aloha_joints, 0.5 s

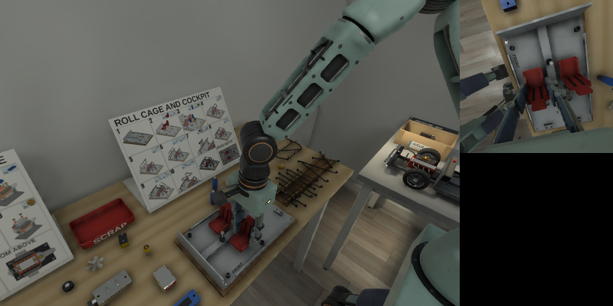R joints 12 34 36 124 -36 33 -40, 405 128 63, 0 0 -100, 100 1 0, 43. Torso joints 344. Base. Camera 170 442 596, 57 -58 -59, -69 -72 4
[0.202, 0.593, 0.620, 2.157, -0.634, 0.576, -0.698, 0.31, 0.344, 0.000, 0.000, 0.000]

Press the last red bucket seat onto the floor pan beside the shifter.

[0.186, 0.608, 0.601, 2.155, -0.647, 0.560, -0.680, 0.24, 0.344, 0.000, 0.000, 0.000]
